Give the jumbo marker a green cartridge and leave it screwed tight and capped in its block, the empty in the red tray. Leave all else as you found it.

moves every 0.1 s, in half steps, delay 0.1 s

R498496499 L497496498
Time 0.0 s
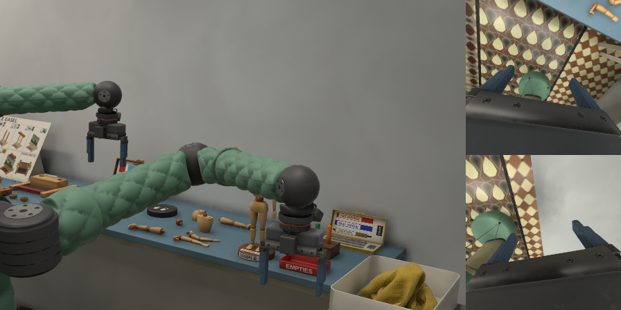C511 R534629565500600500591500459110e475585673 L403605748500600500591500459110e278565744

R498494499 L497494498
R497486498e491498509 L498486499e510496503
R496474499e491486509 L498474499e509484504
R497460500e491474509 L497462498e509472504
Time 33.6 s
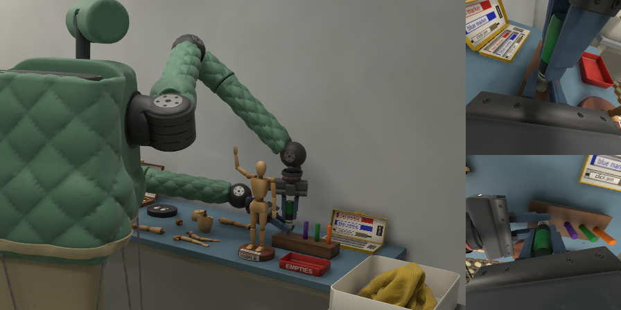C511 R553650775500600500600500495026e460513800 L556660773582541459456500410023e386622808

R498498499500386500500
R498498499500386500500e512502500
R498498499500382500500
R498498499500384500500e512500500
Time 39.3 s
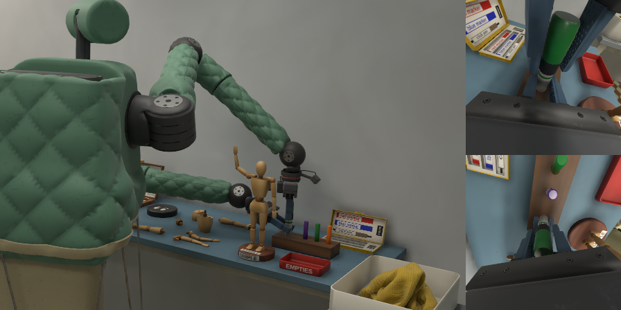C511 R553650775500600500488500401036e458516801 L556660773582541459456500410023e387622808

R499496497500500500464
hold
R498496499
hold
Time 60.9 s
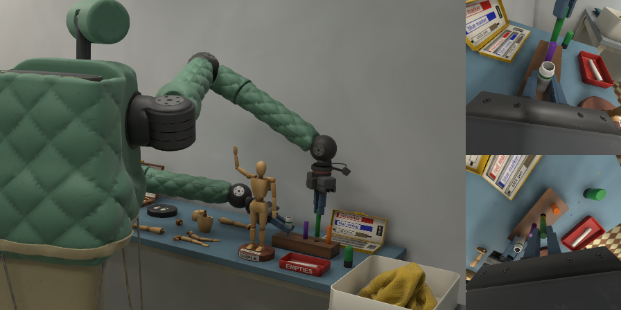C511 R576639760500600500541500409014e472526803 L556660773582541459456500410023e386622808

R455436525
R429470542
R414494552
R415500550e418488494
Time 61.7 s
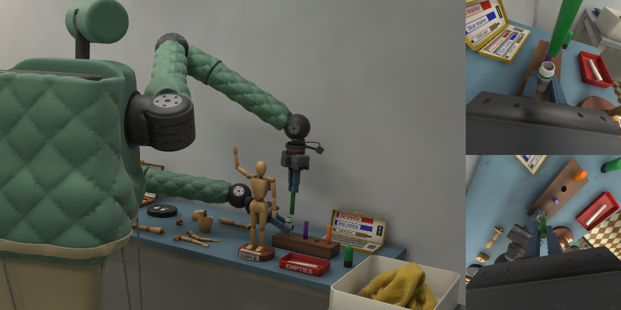C511 R554627774501600500541500409014e446512799 L556660773582541459456500410023e387622808

hold
hold
R498504499
R499512497
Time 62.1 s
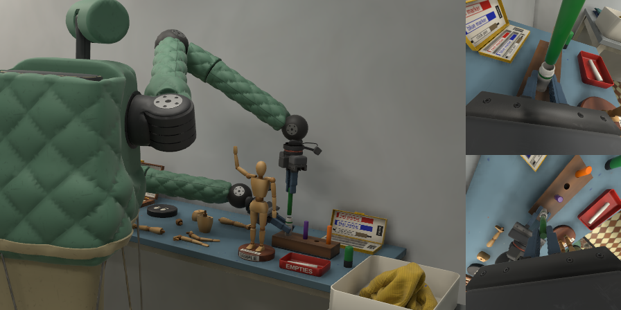C511 R553628775500600500541500409014e446510798 L556660773582541459456500410023e387622808

R499516497
R499516497
R499510497
hold
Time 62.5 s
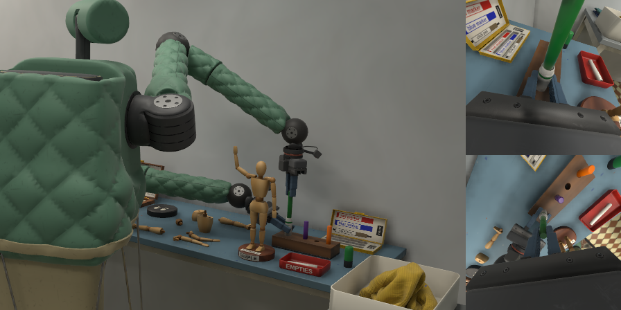C511 R554631775500600500541500409014e447512799 L556660773582541459456500410023e387622808

hold
R498522499
R498546499
R498564499e522548518
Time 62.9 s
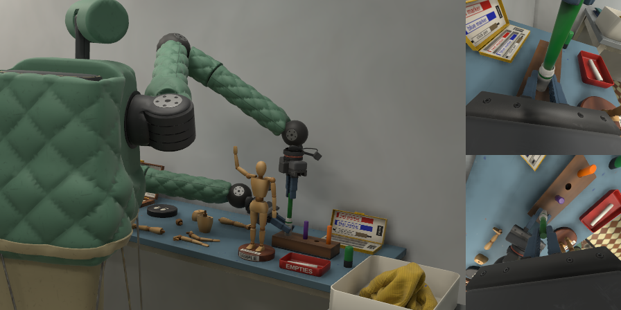C511 R554634775500600500541500409014e448513800 L556660773582541460456500410023e387622808

R498568499e525548517
R498560499e521544515
R497552498
R498542496
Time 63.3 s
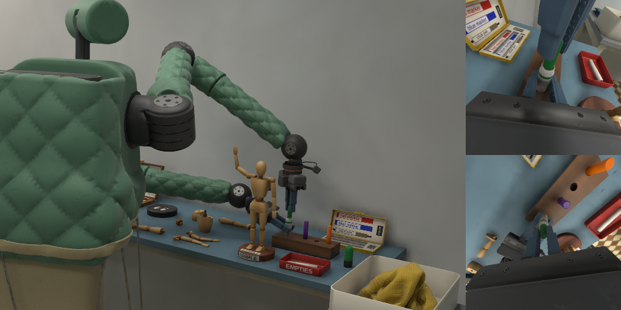C511 R554646775500600500541500409014e452521803 L556660773582541460456500410023e387622808

R498534496
R498524496
hold
hold
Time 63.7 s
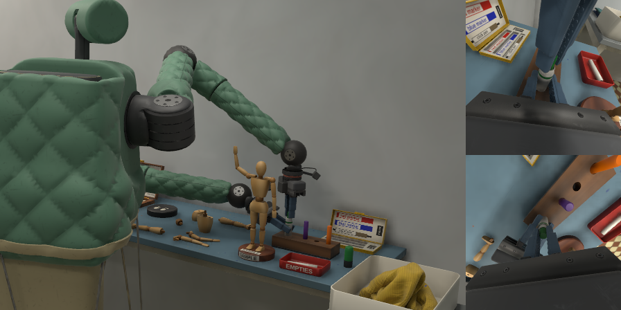C511 R554649775500600501541500409014e453523803 L556660773582541460456500410023e387622808

R498506499
R497498498498500499532
R497496498
hold
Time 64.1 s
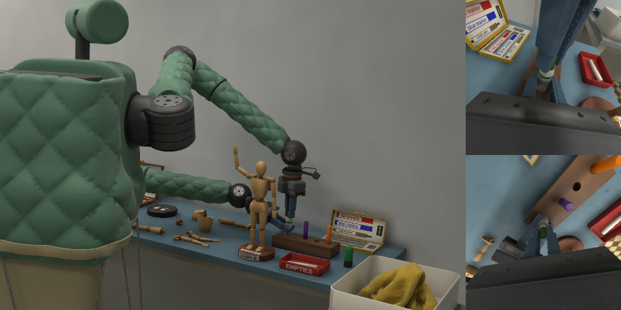C511 R554649775500600500541500409014e453523803 L556660773582541459456500410023e387622808

hold
hold
hold
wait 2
R499472497500492500500
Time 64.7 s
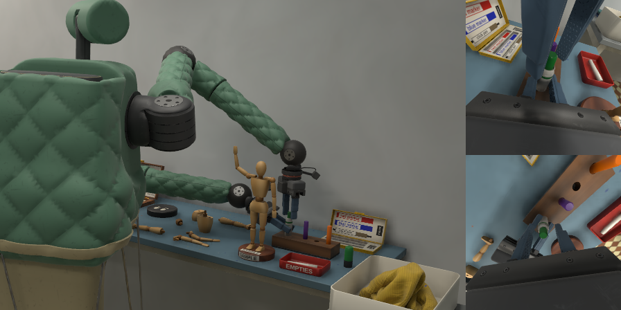C511 R554649775501600500541499409046e452523803 L556660773582541459456500410023e387622808

R504448493502482501500
R520444477502472501500e522474494
R539460456500466500500e553482496
R558480436500464500500e579498500
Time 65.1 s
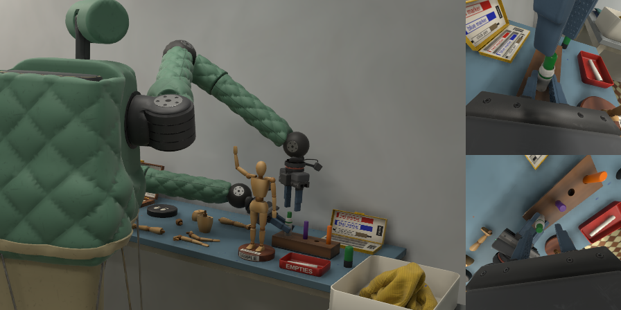C511 R556641772500600500553500415046e453519802 L556660773582541459456500410023e387622808

R570492427500464500500e596504498
R572498424500466500500
R571496426500466500500
R569494425500464500500
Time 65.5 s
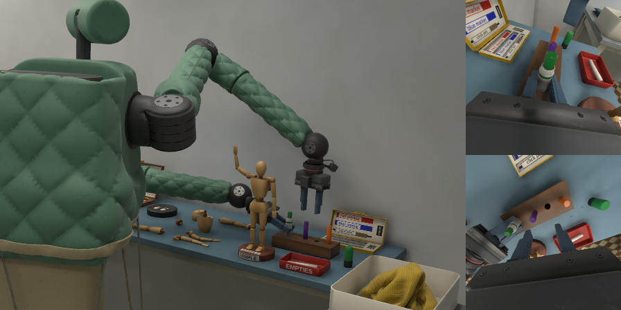C511 R571640758500600500573500431046e471516800 L556660773582541459456500410023e387622808

R570496423500464500500e600514487
R570498423501464498500e602512480
R571498421501464498500e601516478
R565504427498464499500e592522477
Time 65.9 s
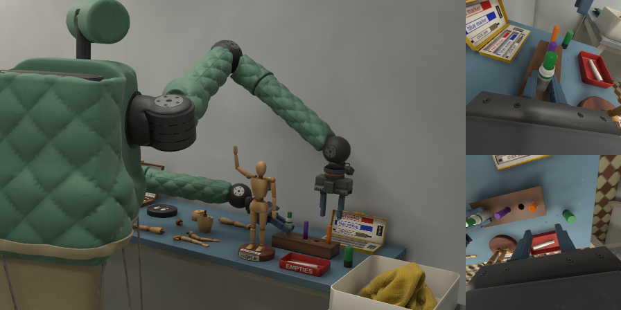C511 R586640743500600501588501452046e492517797 L556660773582541459456500410023e386622808

R557516438498464499500
R541538454501464498500
R524558470501466498500
R510564487500472500500
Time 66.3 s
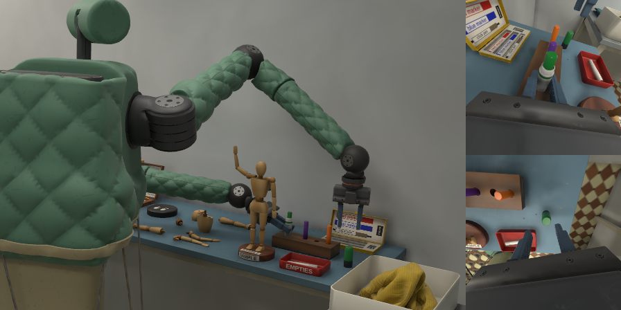C511 R596646731500600501597501476046e509520791 L556660773582541460456500410023e386622808

R501560494500478500500
R498532499500486500500
R497510498
hold
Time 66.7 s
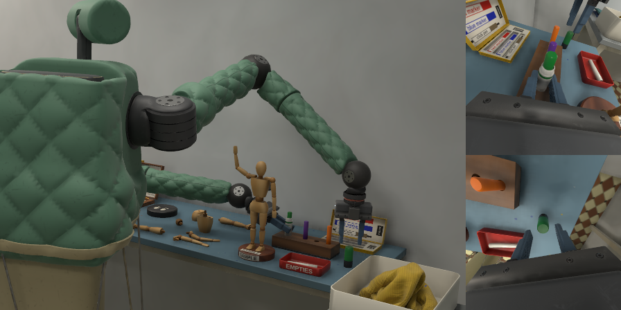C511 R598656730499600500599501490046e516527791 L556660773582541459456500410023e386622808

hold
hold
hold
R498518499499500497500
R498540499
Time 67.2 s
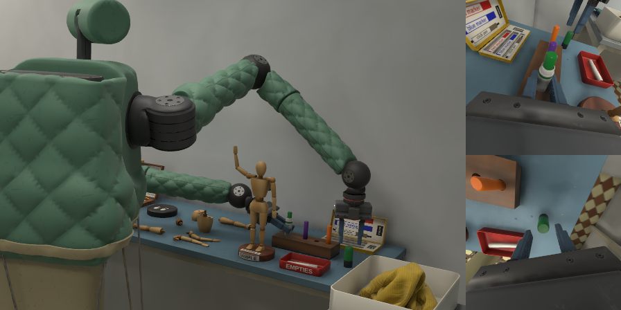C511 R597656730499600500599501490046e515527791 L556660773582541459456500410023e386622808

R498558499
R499560497
R499558497e522548499
R499550497
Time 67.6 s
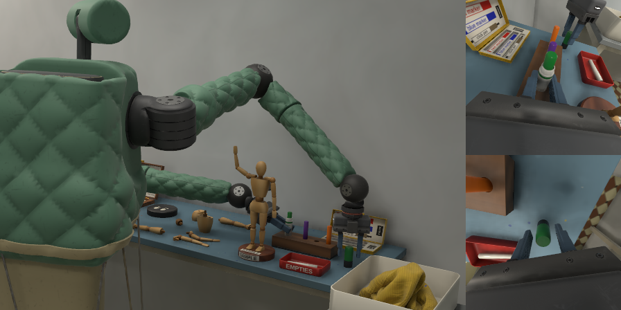C511 R597668730500600500599500490046e518535792 L556660773582541459456500410023e386622808

R498530499
hold
hold
R497496498500500500460
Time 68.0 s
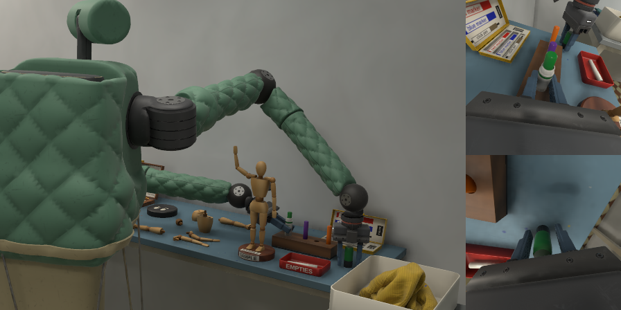C511 R598674730500600500599500490046e521539791 L556660773582541459456500410023e386622808

R497496498500500500460
R498496499500500500460
hold
hold
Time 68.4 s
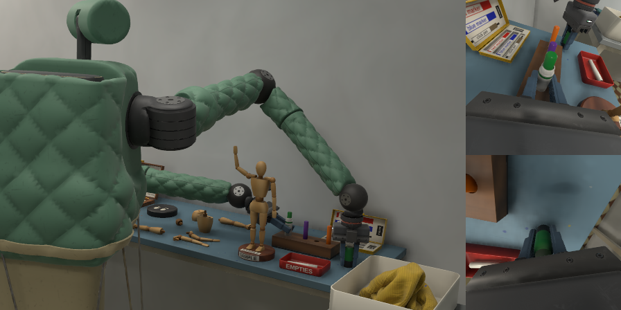C511 R597674730500600500599500490027e520539791 L556660773582541459456500410023e386622808

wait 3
R498466496501490498500
R498436496501480498500
R498408499500472500500
R498398499500466500500
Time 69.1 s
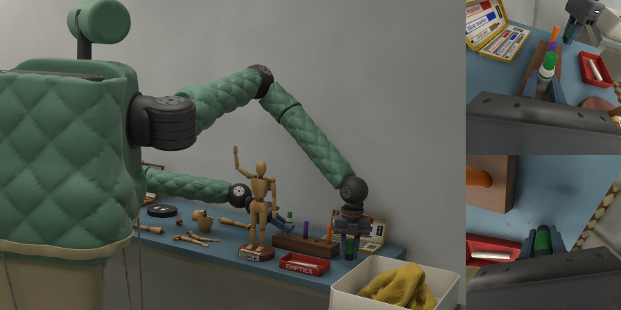C511 R597666730501600500600499499027e519536791 L556660773582541459456500410023e386622808

R496392500500464500500e470442499
R492396502500462500500
R482412515500464500500
R467432529500464500500
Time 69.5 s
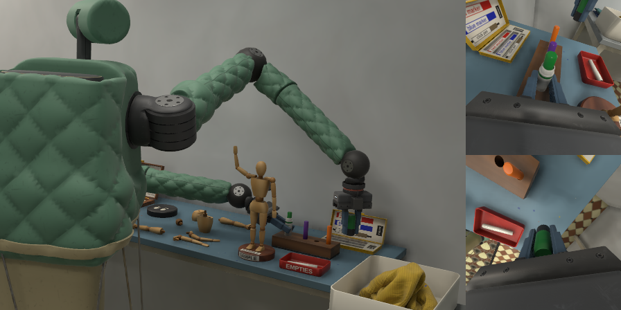C511 R597646731501600501597499524027e512522791 L556660773582541459456500410023e386622808

R449458549500464500500
R436480562499464502500
R427492573500462500500e414492524
R424496576500462500500
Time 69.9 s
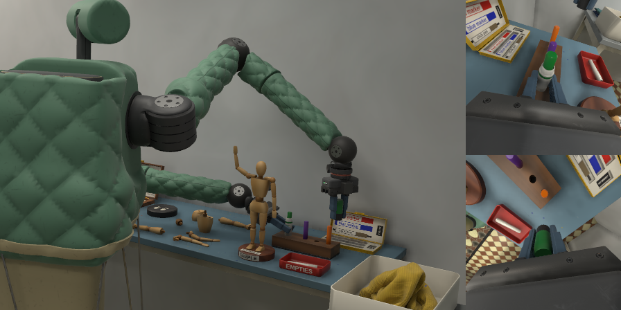C511 R586639742500600500588500548027e497514794 L556660773582541459456500410023e386622808

R423496573500464500500
R423496573500464500500
R422496575502464501500
R422496575502464501500e411500511
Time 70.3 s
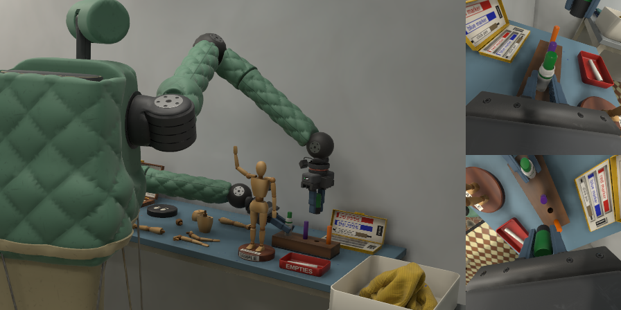C511 R571638757501600500572499569027e478512798 L556660773582541459456500410023e386622808

R425498574500464500500e415500506
R429500570500464500500
R445510551500470500500
R466520531502478501500
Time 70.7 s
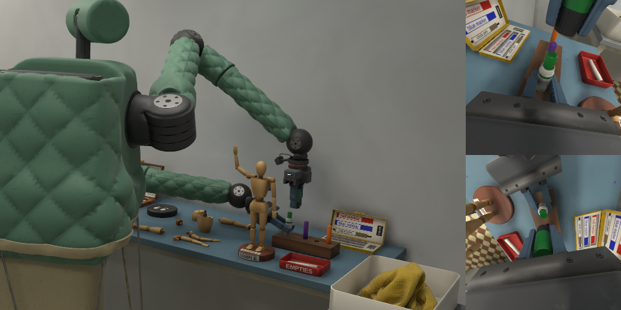C511 R556639772501600500552499585027e459510799 L556660773582541459456500410023e387622808

R486516513502488501500
R496506502
R499498497500498500500
R498496496
